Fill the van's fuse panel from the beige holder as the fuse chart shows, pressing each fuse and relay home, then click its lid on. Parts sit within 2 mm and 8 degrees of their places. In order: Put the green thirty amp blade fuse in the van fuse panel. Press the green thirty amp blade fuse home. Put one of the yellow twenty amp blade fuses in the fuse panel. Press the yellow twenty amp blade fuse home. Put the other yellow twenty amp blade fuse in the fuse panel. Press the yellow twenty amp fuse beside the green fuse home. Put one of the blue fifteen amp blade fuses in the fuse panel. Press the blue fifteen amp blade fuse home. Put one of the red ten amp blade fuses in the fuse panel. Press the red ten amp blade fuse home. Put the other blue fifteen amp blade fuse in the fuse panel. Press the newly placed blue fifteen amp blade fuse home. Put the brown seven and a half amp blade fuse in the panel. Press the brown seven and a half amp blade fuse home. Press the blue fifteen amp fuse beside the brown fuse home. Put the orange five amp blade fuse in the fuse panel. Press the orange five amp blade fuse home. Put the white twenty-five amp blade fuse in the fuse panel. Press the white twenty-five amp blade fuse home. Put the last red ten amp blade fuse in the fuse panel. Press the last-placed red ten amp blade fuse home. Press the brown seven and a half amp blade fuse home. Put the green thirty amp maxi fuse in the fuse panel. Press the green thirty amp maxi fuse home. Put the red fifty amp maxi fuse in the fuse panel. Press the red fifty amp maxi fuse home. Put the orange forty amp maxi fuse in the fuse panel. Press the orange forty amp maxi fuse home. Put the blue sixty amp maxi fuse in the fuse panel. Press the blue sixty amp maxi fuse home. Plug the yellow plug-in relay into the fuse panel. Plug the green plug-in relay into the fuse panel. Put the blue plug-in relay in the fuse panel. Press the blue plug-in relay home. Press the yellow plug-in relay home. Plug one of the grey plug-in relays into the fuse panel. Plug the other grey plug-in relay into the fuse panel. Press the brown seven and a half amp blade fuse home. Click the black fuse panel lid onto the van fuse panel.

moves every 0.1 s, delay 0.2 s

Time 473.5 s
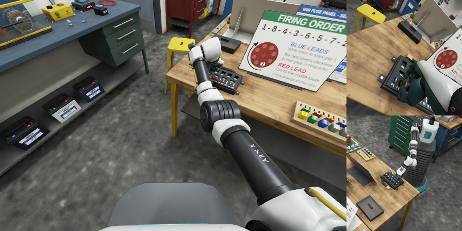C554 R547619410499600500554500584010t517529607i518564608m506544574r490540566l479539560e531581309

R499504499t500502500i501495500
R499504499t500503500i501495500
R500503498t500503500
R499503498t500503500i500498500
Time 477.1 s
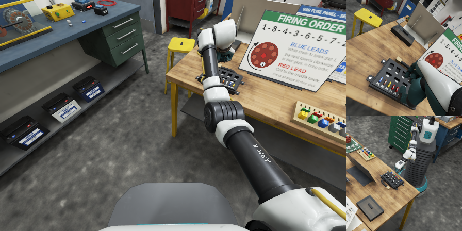C554 R557600402499600501554500584012t517528607i517567607m506544574r490540566l478539560e536584308

R545492469
R544495470500499499500
R545499470
R544502470500499500500
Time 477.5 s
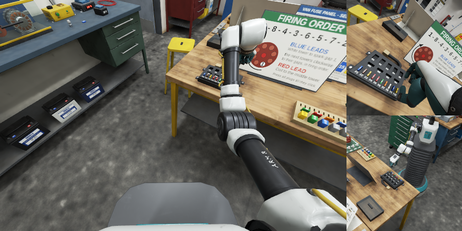C554 R573597392499600500553500585012t517528607i517567607m506544574r490540566l478539560e545590305

R540504472
R536506474
R529506479
R524506483
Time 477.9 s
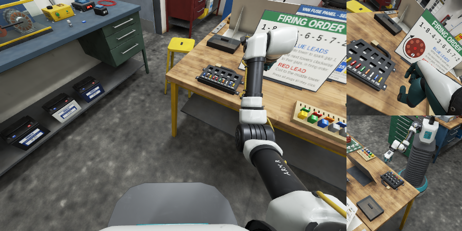C554 R592599379499600501552500585012t517528607i517567607m506544574r490540566l478539560e564598296

R517504488
R512503491
R505501495
hold
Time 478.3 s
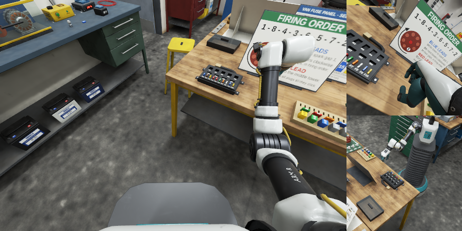C554 R601602374499600500552500585012t517528607i517567607m506544574r490540566l478539560e572600291

R499498499
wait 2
Rt500499501i500501503m500500501
Rt501494509i499508511m499501512
Rt501480517i501522517m498512533
Rt500469515i505533513m499541546
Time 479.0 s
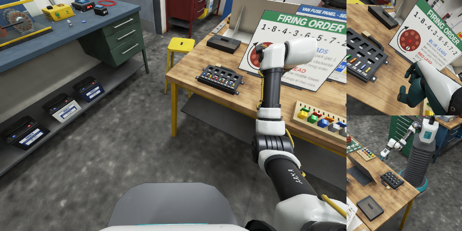C554 R601602374499600500552500585013t517527607i517567608m506544574r490540566l478539560e573601290

Rt498468507i505525506m500554538
Rt498480500i505512500m502546517
Rt498491498i503505498m502528502
Rm501512499
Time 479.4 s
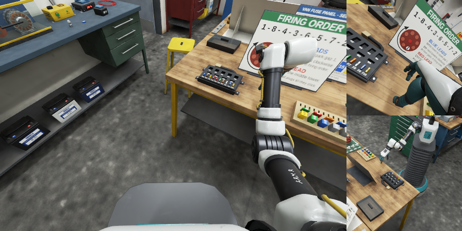C554 R601602374499600500552500585087t517493624i521602625m505588626r490540566l478539560e573601290

hold
B501501499
B507507492
B517517479
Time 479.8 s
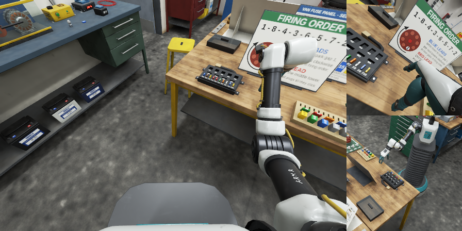C554 R601602374499600500552500585096t515488623i523601626m506606625r490540566l478539560e573601290

B528527467
B532531462
B528528467
B518518479
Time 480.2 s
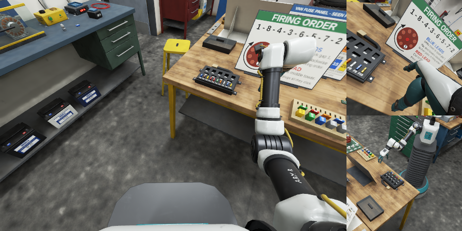C554 R600602374499600501552500585096t515488623i523601626m506606626r490540566l478539560e570601292

hold
hold
hold
hold
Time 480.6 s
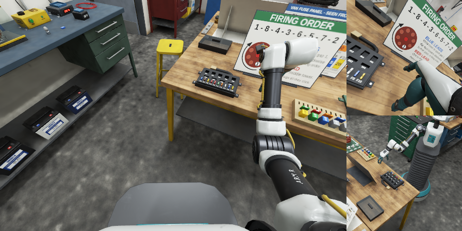C555 R602602373500600500552500585096t515488623i523601626m506606626r490540566l478539560e576601288

hold
hold
hold
hold
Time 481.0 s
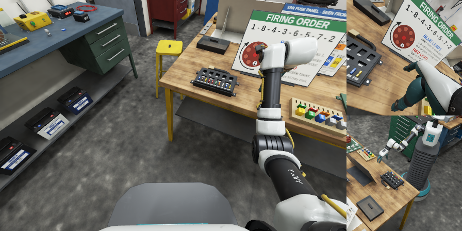C554 R601602374499600500552500585096t515488623i523601626m506606626r490540566l478539560e572601291

hold
hold
hold
R508499495t500510502i501497500m500494500
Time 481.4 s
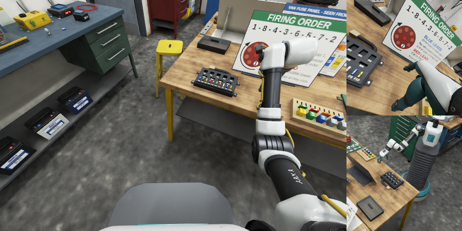C554 R601602374499600500552500585096t515488623i523601626m506606626r490540566l478539560e573601290

R520501491t500518502i501491500m500488500
R534502485m500489500
R543502481500499500500t500512500m500489500
R548501479500498500500t500511500i500494499m500488500
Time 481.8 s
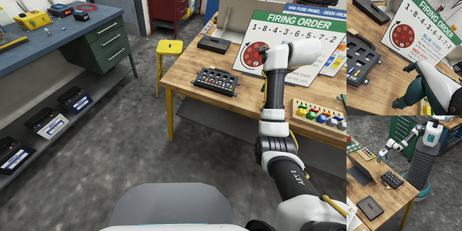C554 R605603372499600500552500585086t515497624i524596627m506600626r490540566l478539560e577601288

R550501478500498500500t500513500i500491500m500488500
R549502478500498499500t500512500i500490500m500488500
R549501479500498499500t500510500i500490500m500488500
R545502480500498500500t500509500i500489500m500488500
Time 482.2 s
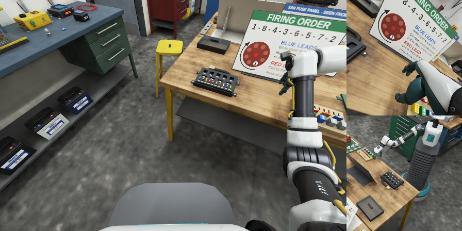C554 R626605364499600500550500587054t515515625i524585626m506583626r490540566l478539560e597595274

R541502482501498500500t500509500i500488500m500487500
R534505485t500503500i500487500m500494500
R527506488t500504500i500493500m500494500
R517508492t500501499i500498499m500498499
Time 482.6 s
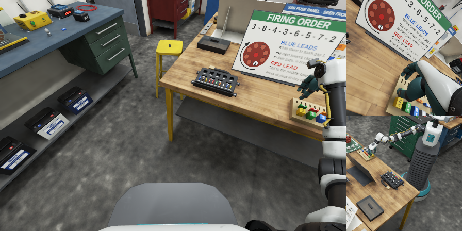C554 R644606357500600500547500588028t515526625i524571626m506568626r490540566l478539560e608588264

R509508495t500507499i499498499m500496499r500500499l501500499
R502505497t500500499m500499500r500500499l501500500
Rt500504499i500496499m500498499l500500499
R499498499t500507498i500495499m500496499r500500497l500500498
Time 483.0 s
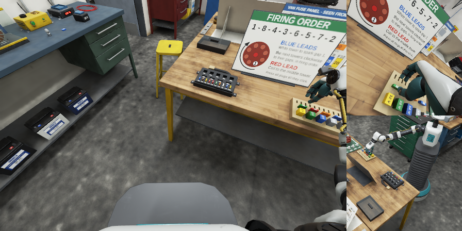C554 R651610354500600500547500588019t515531624i524565625m506564625r490540566l479539559e609587262

Rt501511497i499494499m500495498
Rr500500497l501501497
R499503499t499493502i501503501m500503501r500500502l500500502
R500512498t499490503r500500502l500500502
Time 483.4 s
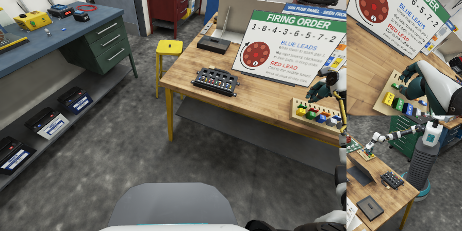C554 R651611354500600500547500588006t516538622i523559624m506560624r490540563l479539557e609587262

R500519497499500500500m500504502
R500520498r500500502l500500501
R499516499
R499512499
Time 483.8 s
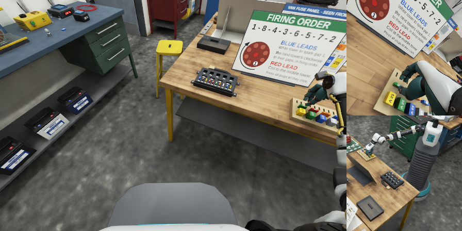C554 R651616354500600500547500588018t515530624i524563625m506563625r490540565l479539559e608589261

R499506498
R499502498
hold
hold
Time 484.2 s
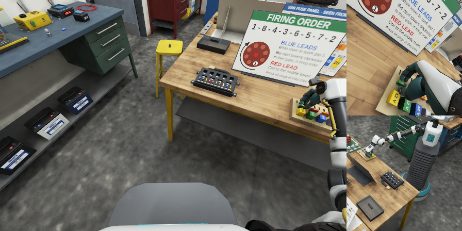C554 R651621354500600499547501588018t515530624i524563625m506564625r490540566l478539560e608591260

Rt500504500i500496500m500495500
hold
Rt500504500i499496500m500494500
Rt500504500i500496500m500494499
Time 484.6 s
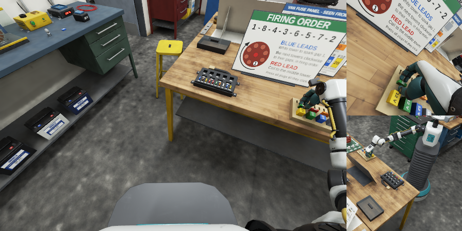C554 R651622354500600499547501588012t515533624i524560625m506560626r490540566l478539560e608591260

Ri500496500m500494499
Rt500499500i500496500m500499500
Rt500501500i500498500m500499500
Rt500506498i499499499m500497498r500500499
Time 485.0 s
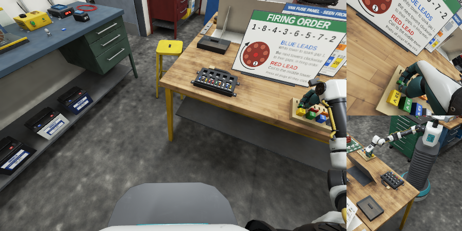C554 R651621354500600499547501588007t515535625i524557625m506556626r490540566l478539560e608591260

Rt501512496i499497498m499495497r500500497l500500497
Rt501515495i499495498m499494497l501500497
Rt501513496r500500497
Rt501512496m500493497r500500497l501501498
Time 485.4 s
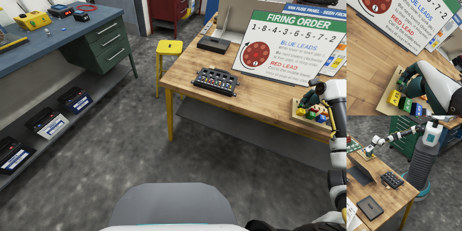C554 R651621354500600500547501588005t515537624i524556625m506556625r490540564l479539557e608591260

Rt501511497r500500497l501500498
Ri498494498r500500497l500500498
Rr500500497l500500498
hold
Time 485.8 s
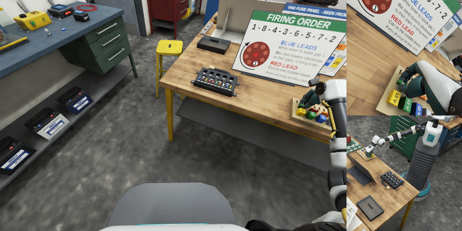C554 R651621354500600500547500588004t515537624i524556625m507556625r490540561l479540555e608591260

R499495499r500501497l500501498
R499493499
R499490499
R499489499r499501499l500501499
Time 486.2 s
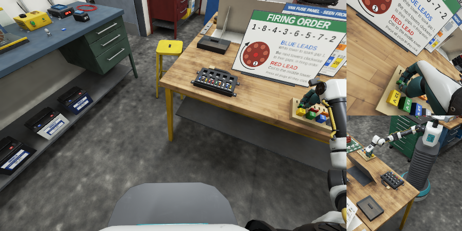C554 R651621354500600500547500588004t515537624i523556625m507556625r491541557l479541552e608590261

R499487499
R499486499
R499482498r500502499l500500499
R497478499
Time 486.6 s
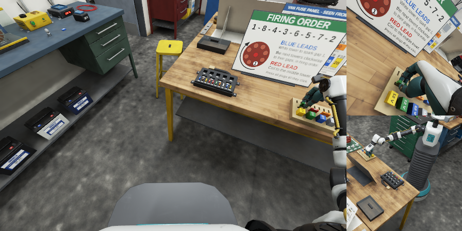C554 R651617354500600500547500588004t515537624i523556625m507556625r490542557l478542552e609589261

R487477505
R475479512
R462484519
R455489522
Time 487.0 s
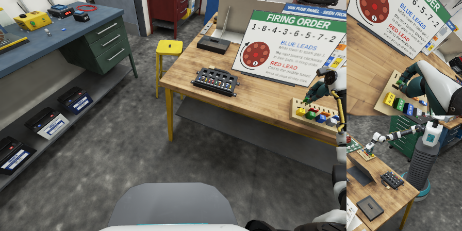C554 R648610355500600500547500588004t515537624i523556625m507556625r490543556l478542551e609587263

R451492525
R450493525
R449493526500499500500
R449494526
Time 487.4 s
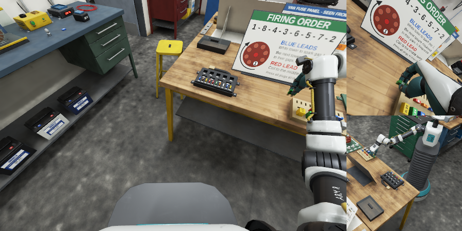C554 R629606366500600500547500588004t515537624i523556625m507556625r490543556l478541551e595595277

R450494525500499499500
R449495525500499500500
R449494526500499500500
R449494526500499500500
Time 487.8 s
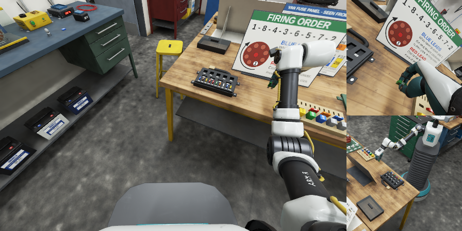C554 R611604375500600500546500589004t515537624i523556625m507556625r490543556l478541551e582597287

R449494525
R450495525500499500500
R450495525
R450495526501499500500
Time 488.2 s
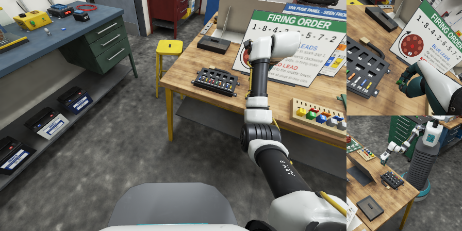C554 R591603386500600499545501589004t515537624i523556625m507556625r490543556l478541551e564596298

R449496526
R450497525
R453499523500499500500
R458501521
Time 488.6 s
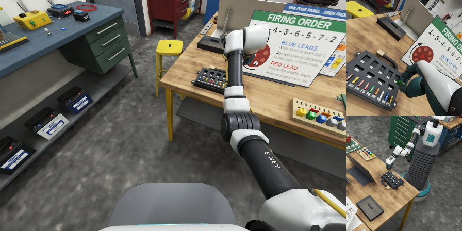C554 R571602396500600500544500590004t515537624i523556625m507556625r490543556l478541551e548590304

R466505517
R474509512
R483512507
R491511503
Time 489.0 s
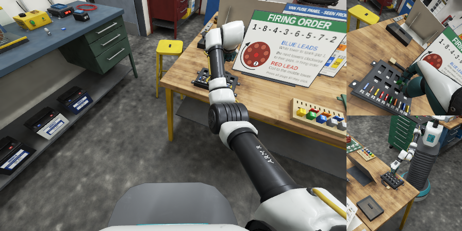C554 R556603405500600499544501590004t515537624i523556625m507556625r490543556l478541551e537583308

R496506500
R498501499
hold
hold
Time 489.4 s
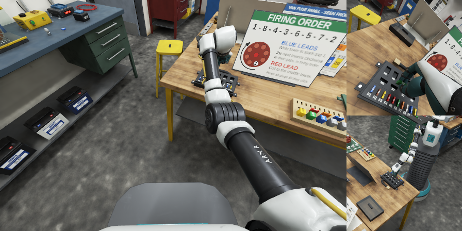C554 R553607406500600500544500590004t515537624i523556625m507556625r490543556l478541551e535583308

hold
R500502499499498501500
R501507499498496503500
R502512499498496503500
R501514499499497503500
R499515499
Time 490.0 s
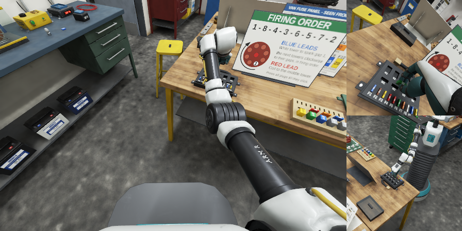C554 R553609406498600498541502591004t515537624i523556625m507556625r490543556l478541551e536583308

R499513499
R499510499t500511496i500495498
R499507499
hold
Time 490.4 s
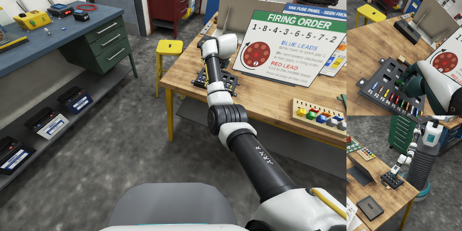C554 R553616406495600497539504592004t515537624i523556625m507556625r490543556l478541551e537585307

hold
hold
hold
hold
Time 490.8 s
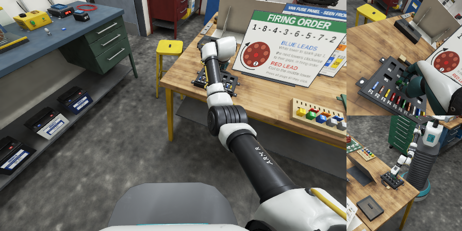C554 R553617407496600498539504592004t515537624i524556625m507556625r490543556l478541551e537585308

R499503498t501518493i498492497m499491496
R499504498t501523491i497489496m499489495
R499505498m499488494
R499506498
hold
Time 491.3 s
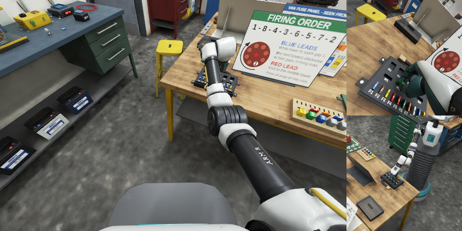C554 R553617407496600498539504592003t515537624i523556625m506555625r490543556l478541551e537585308

hold
hold
R500503498
R500501498
R499500498
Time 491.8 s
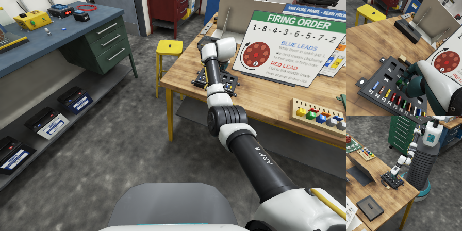C554 R553618407496600498539503592003t515537624i523556625m507555625r490543556l478541551e537585308

R499498498499500500500t501517494i499492497m499491496
Rt500506498i500497499m500497499
Rt500499500i500501500m500501500
Rt500497500i499503500m500503500
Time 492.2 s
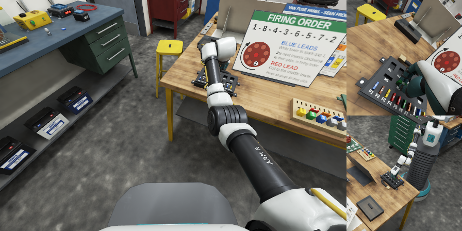C554 R553617407495600497539505592004t515537624i523556625m507555625r490543556l478541551e537585308

Ri499503500
hold
Rm500502500
Ri501501500m500502500r500499502l500499501
